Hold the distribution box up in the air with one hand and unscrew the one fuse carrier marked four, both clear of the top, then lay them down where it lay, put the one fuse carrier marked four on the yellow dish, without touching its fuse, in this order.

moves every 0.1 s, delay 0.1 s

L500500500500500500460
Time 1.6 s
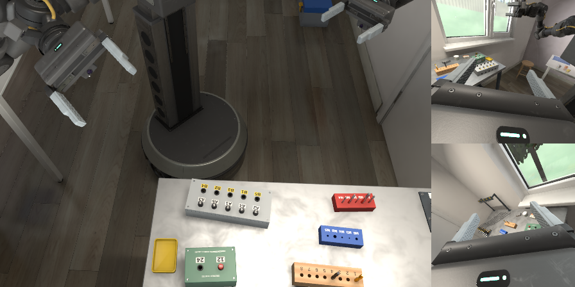C556 R454605340566513426429544444110e364637399 L577641430419507441442508581110e616647534

R502504501500499501500 L499501497501499499460
R504511501500498503500 L497502492502498497460
R509524502500495506500 L493504484504496494460
R513538502500492510500 L490506475506494490460
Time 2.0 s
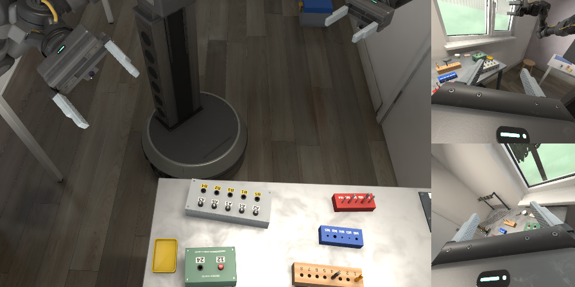C556 R456609341568516428429541442110e364638400 L576642427421512440440508580066e616646532

R517549503500489513500 L487508468508493487460
R518554503500488514500 L485509463509492486500
R519557504499487514500 L486509463510491486500
R520558505499487514500e501510505 L487509465510491486500
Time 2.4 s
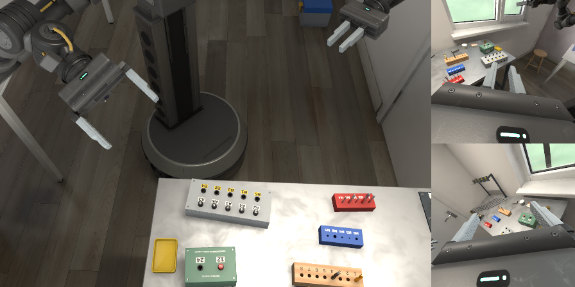C556 R463629342574528439433528431110e365645402 L570646414431532435434510574026e616640520

R520557505499486514500e502506502 L489507471508492487500
R520557505499486514500 L492506478506494490500
R519557505499485513500 L496504487504496494500
R519557505499485513500 L499502494
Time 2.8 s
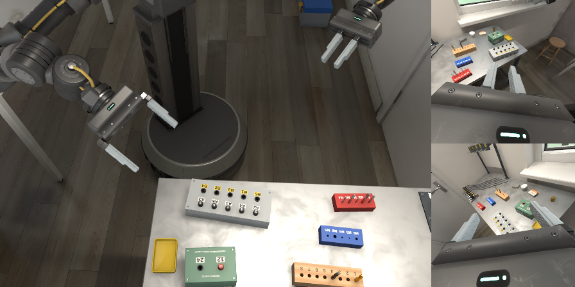C556 R471652344578542453443515419110e366647402 L567648404442546433430513570026e614634510

R519557506499485512500
R519556505499484511500
R519556505499484511500
R518556504499484511500
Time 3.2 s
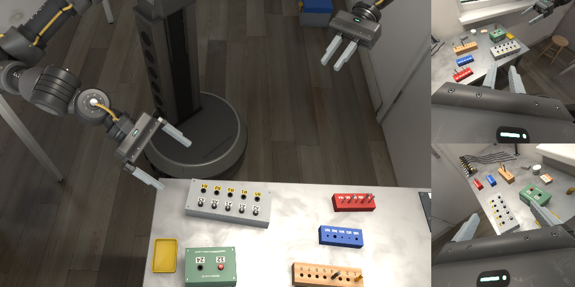C556 R478674346579553469460506409110e371648398 L567648404443547433429513570026e614634509

R518555505499484510500
R517551505499484508500
R514541504499487507500
R510530503499491505500
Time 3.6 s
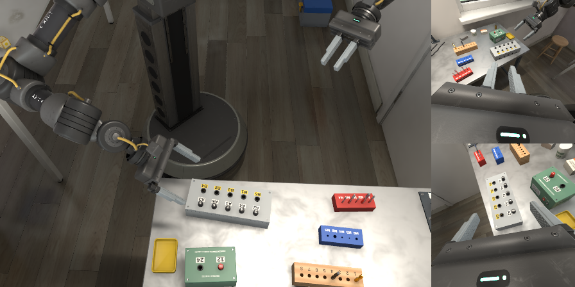C556 R485694347577562484479501402110e380654393 L567648404443547433429513570026e614634509

R505516502500495503500
hold
R500501500
hold
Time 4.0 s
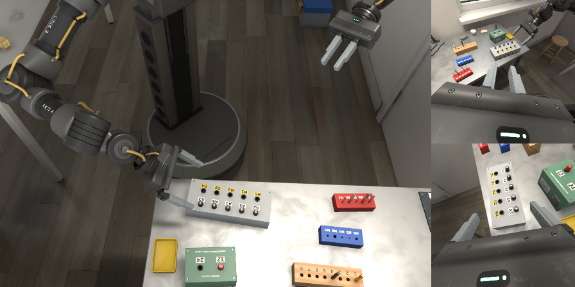C556 R486699348576564488484500401110e383655391 L567648404443547433429513570026e614634509

hold
R503504499
R506510499
R512520498
R516527497
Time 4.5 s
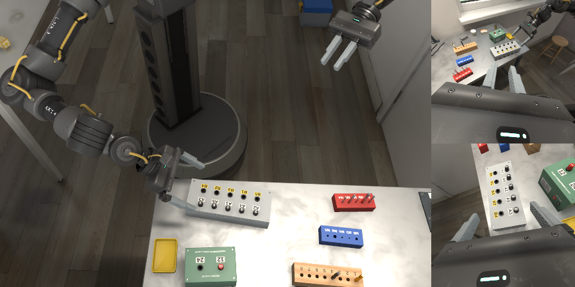C556 R488702347576564488483500401110e385658391 L567648404443547433429513570026e614634509

R519532495
R519532495499500501500
R516528496e522520502
R513521498
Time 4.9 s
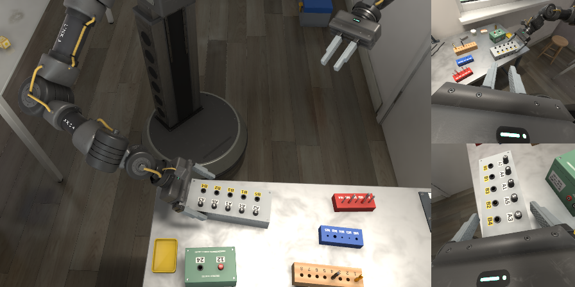C556 R495714346575565487484500401110e394666392 L567648404443547433429513570026e614634509

R508513499
R504507499
R501503499
hold
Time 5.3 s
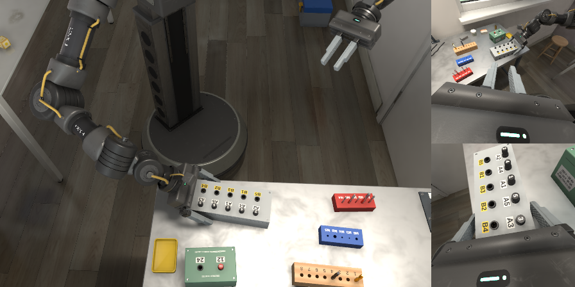C556 R498718345575565487484500401110e397669392 L567648404443547433429513570026e614634509

hold
R500499500500500500460
R500500500500500500460
R500500500500500500460
hold
R500499501500500500460
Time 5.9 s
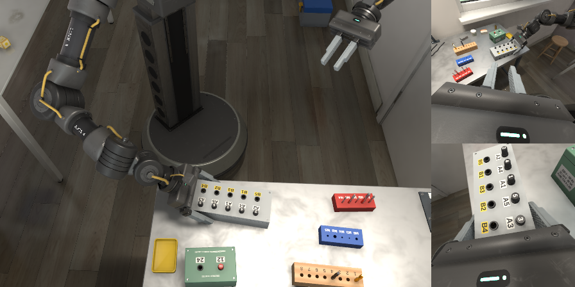C556 R498718345575565487484500401090e397669392 L567648404443547433429513570026e614634509

R500499501500500500490
R500499501500500500490
R500499500500500500490
hold
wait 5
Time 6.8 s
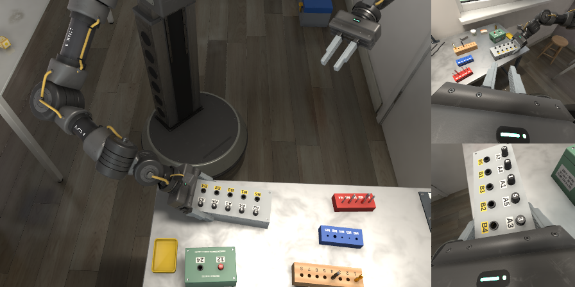C556 R498718345575565487484500401090e397669392 L567648404443547433429513570026e614634509

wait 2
R500494500 L498501497501499498500
R500489501 L496502492502498497500
R502479501499499499500 L493503485504496494500
R505471502497499499500 L492504479505495491500
R511461504494497500500 L490505474507494489500
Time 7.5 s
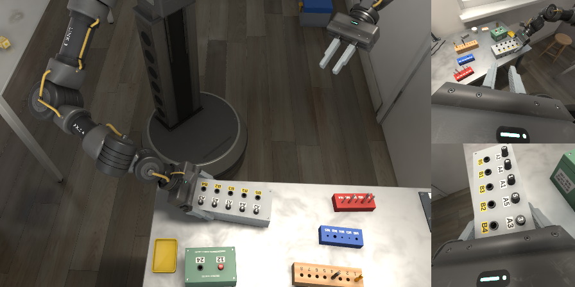C556 R498714345575565487484499401090e396667390 L565649400448552433428514568026e612630503

R518457507491496502500 L490507472508493488500
R526458509488494503500 L490507471508492488500
R532463511486493503500 L490507472508492487500
R536471513484492503500 L490506472508492487500
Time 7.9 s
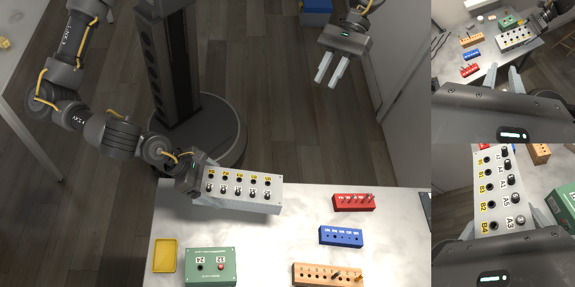C556 R506699348573566483490486402090e402662385 L561652389463566435424519563026e604621488

R537476514482492503500e532506492 L489506472507492488500
R538480515482492503500 L489506472507493488500
R538481515482492503500 L490508473507493488500
R537482514483492503500 L491512473506494490500
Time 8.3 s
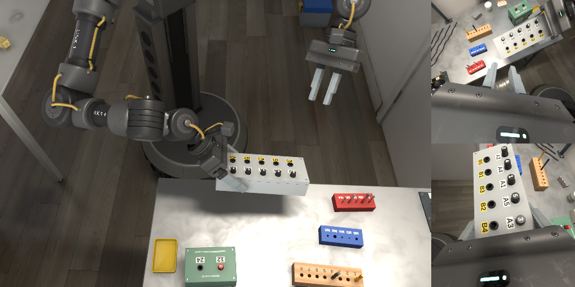C556 R520690353571566475502463407090e415664381 L557655378480577440422525558026e590611473

R533483513484493503500 L492519474505495493500
R525487509489495502500 L494525475503497496500
R517490506493497501500 L496528478
R508494503496498500500 L497525483
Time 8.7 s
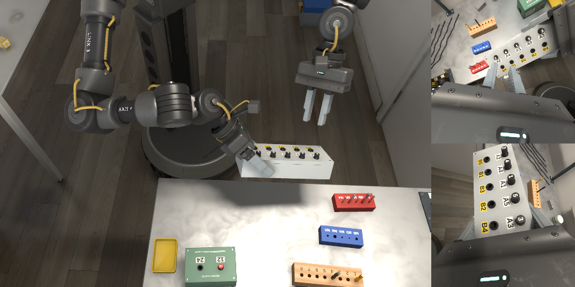C556 R532685357570564469511447416090e426664379 L555662367490582444421528555026e576611464

L498517489
L498508495
L499503499
hold
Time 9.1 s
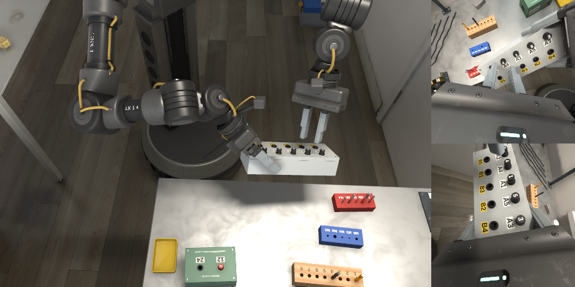C556 R533684357570564468513444418090e427664379 L554669363491582444421529555026e573613462

hold
L500503498
L499506496
L498510493500500499500
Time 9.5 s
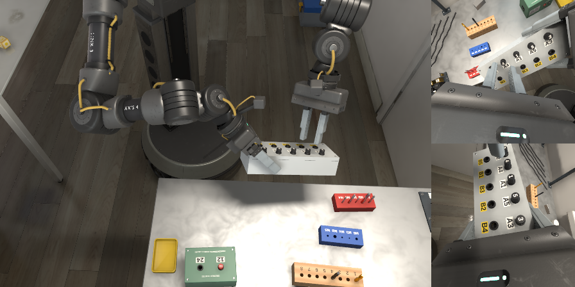C556 R533684357570564468513445418090e426664379 L554670362491582444421529555026e572613461

L498512492
L498511492500499499500
L499509494
L499506496
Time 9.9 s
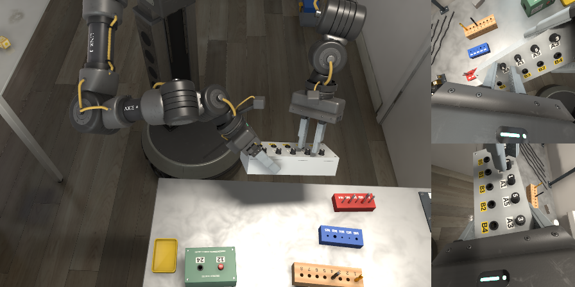C556 R533684357570564468513445418090e426664379 L553674359492582444421529554026e566615459

L500504498
L500502499
hold
hold
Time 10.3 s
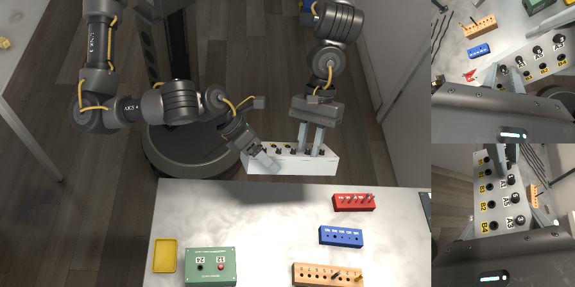C556 R533684357570564468513445418090e426664379 L553676358492582444421529554026e565615458

L500499500500500500474
hold
hold
hold
L500499501
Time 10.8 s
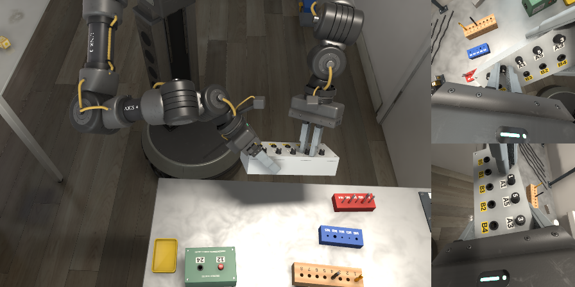C556 R533684357570563468512445418090e426664379 L553676358492582444421529554014e564615458

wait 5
L500499501
hold
hold
L499499501500500500510
L499499501500500500505
hold
L500499501
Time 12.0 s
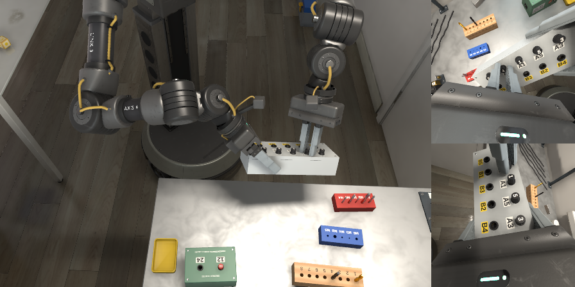C556 R533684357570563468513445418090e426664379 L553675358492582444421529554019e565615458

L501498502
L500497502
L500497502500500500481
hold
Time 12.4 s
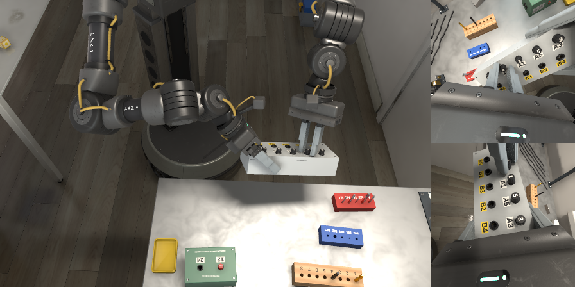C556 R533684357570564468513445418090e426664379 L553675359492582444421529554012e565615459

hold
L500499501
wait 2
L500499501501481513500
L500499501503462526500
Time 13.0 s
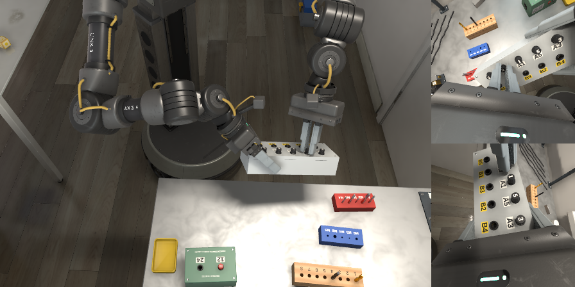C556 R533684358570563468513444418090e426664379 L553675359492582444421529553011e566615459

R500499501 L500499501505450534500
L500499501505449535500
L500499501505449535500
L500499500505449534500
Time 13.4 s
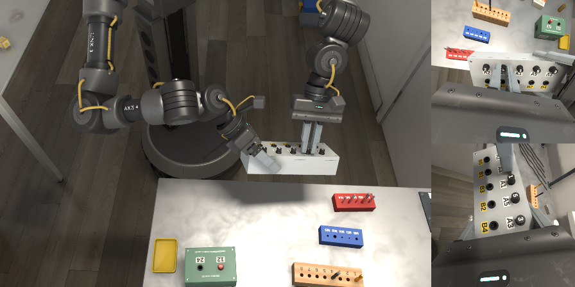C556 R533684358571563468513444418090e426664380 L553675359492582444401485492011e565620459

L500499500505449534500
L500499501505448534500
L500499501505449534500
L500499501505449534500
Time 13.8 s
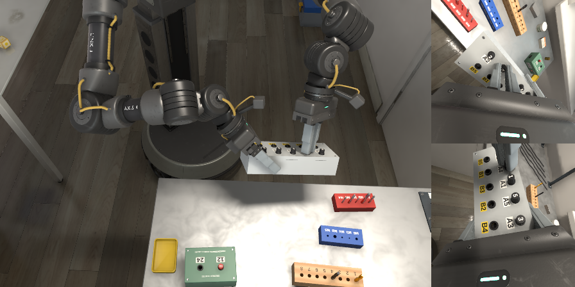C556 R533684358571563468512445418090e426664380 L553674359493583444445450433011e564624459

L500499501505449535500e496515501
L499500501505449535500
L499499501505448535500
L499499501505449534500
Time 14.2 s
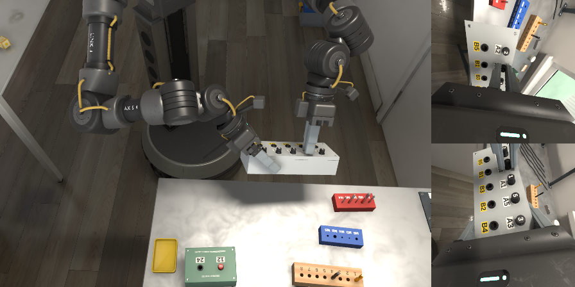C556 R533684358571563468512445418090e426664379 L553675359492583444525448418011e562630459

L499499501505449534500
L499499501505449534500
L500499500505449535500
L499499501505449535500
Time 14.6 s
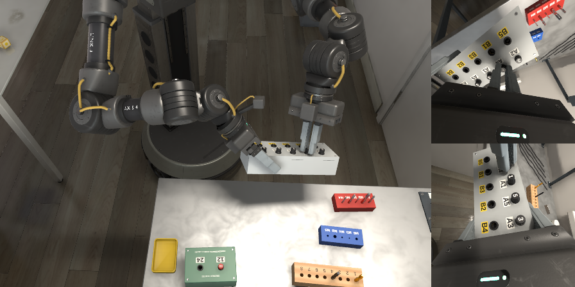C556 R533684358571563468512445418090e426664380 L553674359493583445588480458011e559637460

L500499501505449535500e490514501
L499499501505452533510e495506500
L499499500503468522508
L500499501
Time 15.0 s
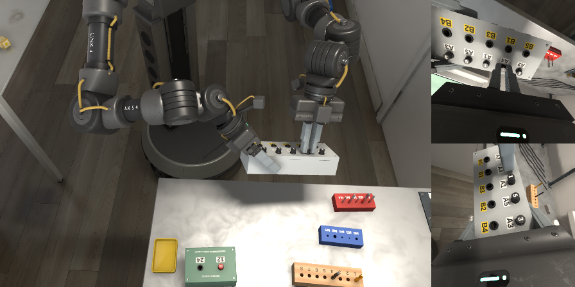C556 R533684358571563468512445418090e426664379 L553674359492583445595524522011e556641460

hold
L500500501500504498500
L499500501498520487500
L500499500496537475500
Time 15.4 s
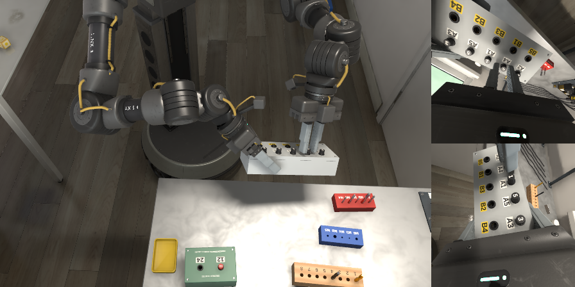C556 R533684358570564468513445418090e427664379 L553674359492583445594526524019e557640460

L500499501495549467500
L500499501495551466500
L500499501495551466500
L501499501495551465500
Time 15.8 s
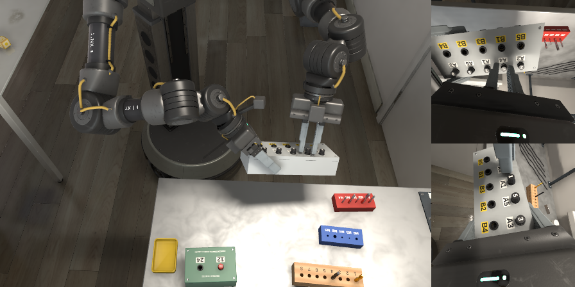C556 R533684358570564468513445418090e427664379 L553674359492583445591484462019e561633459

L500499501495552465500
L500500501495552465500
L500499500495551466500
L500499500495551466500
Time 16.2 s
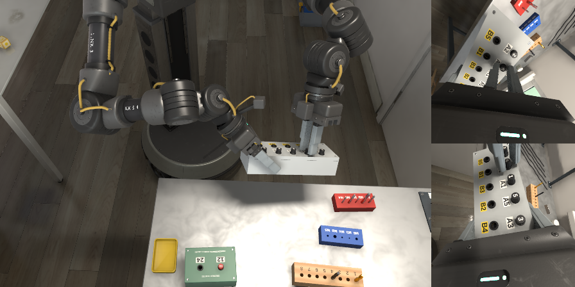C556 R533684358570564468513445418090e427664379 L553675359493583444530449420019e563627459

L500499501495551466500
L500499501495551465500
L500499501495551465500
L500499500495551466500
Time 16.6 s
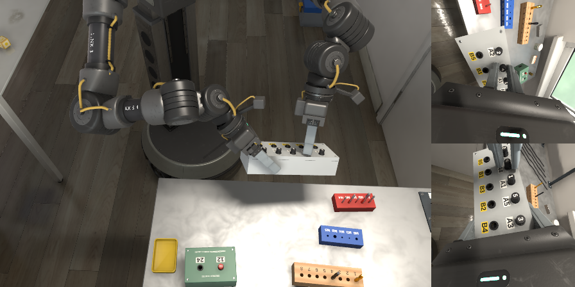C556 R533684358570564468513445418090e427664379 L553674359493583444450449430019e564622459

L500499500495551466500
L499499501495551465500
L499499501495551465500
L499499501495552465500
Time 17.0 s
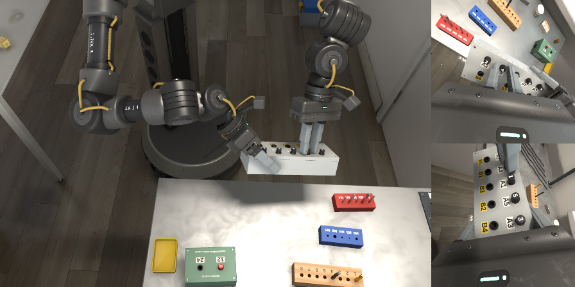C556 R533684358570564468513445418090e427664379 L553674359493582444402483487019e565617459

L500499501495551466500
L500499501495549468500
L500499501497533479500
L500499501499514491500
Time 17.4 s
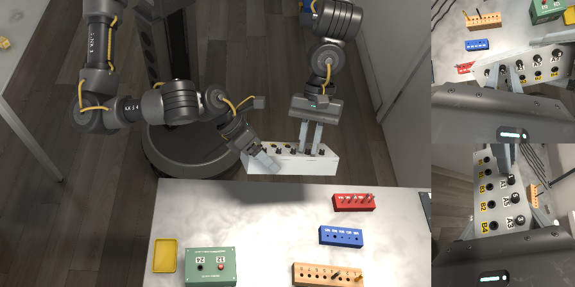C556 R533684358570564468513445418090e427664379 L553674359492582444418526550019e566613459

hold
L500500500500499500481
hold
hold
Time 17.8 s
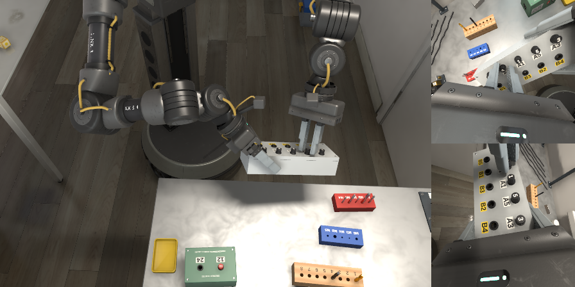C556 R533684358570564468513445418090e427664379 L553674359492582444421529554019e566612459

L500499501
hold
hold
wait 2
L500499501501481513500
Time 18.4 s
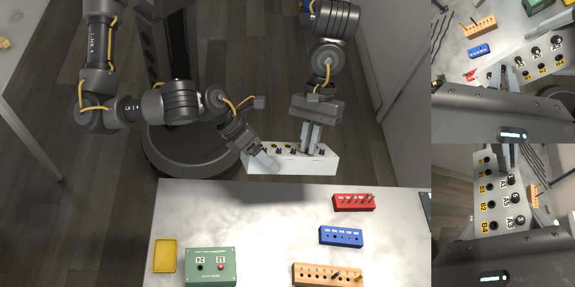C556 R533684358570563468513445418090e427664379 L553674359492582444421529554011e566612459

L500499501503462526500
L500499501505450534500
L500499501505449535500
L500500500505449535500
